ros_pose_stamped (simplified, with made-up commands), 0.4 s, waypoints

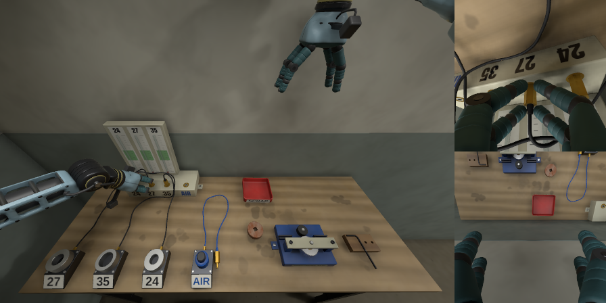R 532 -203 457, 0 0 -100, 0 100 0, 112, tips 19 -66 131, 19 66 131, -19 66 131, -19 -66 131. L 515 321 83, 51 -18 -84, 34 94 1, 6, tips 18 11 131, 19 -11 130, -19 -12 131, -19 12 131. Base. Camera 138 1 579, 75 -1 -66, -1 -100 0
right_pose: {position: {x: 0.5319, y: -0.2030, z: 0.4575}, orientation: {x: 0.000, y: -1.000, z: 0.001, w: 0.001}}
right_gripper: {position: 0.1117}
right_thumb: {thumb_x: 0.0186, thumb_y: -0.0658, thumb_z: 0.1312}
right_index: {index_x: 0.0186, index_y: 0.0657, index_z: 0.1312}
right_middle: {middle_x: -0.0186, middle_y: 0.0657, middle_z: 0.1312}
right_ring: {ring_x: -0.0186, ring_y: -0.0657, ring_z: 0.1312}
left_pose: {position: {x: 0.5147, y: 0.3212, z: 0.0834}, orientation: {x: 0.169, y: 0.945, z: -0.046, w: 0.276}}
left_gripper: {position: 0.0059}
left_thumb: {thumb_x: 0.0185, thumb_y: 0.0115, thumb_z: 0.1310}
left_index: {index_x: 0.0186, index_y: -0.0106, index_z: 0.1304}
left_middle: {middle_x: -0.0186, middle_y: -0.0123, middle_z: 0.1309}
left_ring: {ring_x: -0.0186, ring_y: 0.0120, ring_z: 0.1312}
base: {forward: 0.0000, left: 0.0000, turn_left: 0.000}

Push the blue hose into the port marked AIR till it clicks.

right_pose: {position: {x: 0.5322, y: -0.2027, z: 0.4571}, orientation: {x: 0.000, y: -1.000, z: 0.000, w: 0.000}}
left_pose: {position: {x: 0.5148, y: 0.3214, z: 0.0829}, orientation: {x: 0.168, y: 0.946, z: -0.045, w: 0.275}}
left_gripper: {position: 0.0144}
left_thumb: {thumb_x: 0.0185, thumb_y: 0.0156, thumb_z: 0.1312}
left_index: {index_x: 0.0186, index_y: -0.0151, index_z: 0.1313}
left_middle: {middle_x: -0.0186, middle_y: -0.0162, middle_z: 0.1309}
left_ring: {ring_x: -0.0186, ring_y: 0.0160, ring_z: 0.1312}
base: {forward: -0.0003, left: 0.0003, turn_left: 0.000}
